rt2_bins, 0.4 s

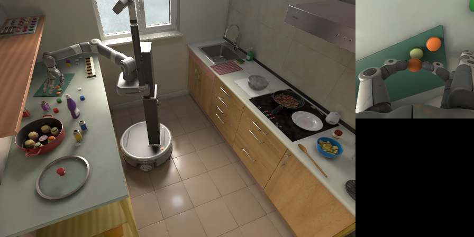R 740 -19 38, 9 8 -99, 39 91 11, 31, tips 0 -28 157, 30 115 166, 0 26 160, -30 114 166. Base. Camera -294 1589 1122, -3 -73 -68, -100 4 0

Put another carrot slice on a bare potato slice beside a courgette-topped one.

0 111 195 157 149 105 125 228 128 128 128 128 129 127 128 128 128 128 125 130 128 128 128
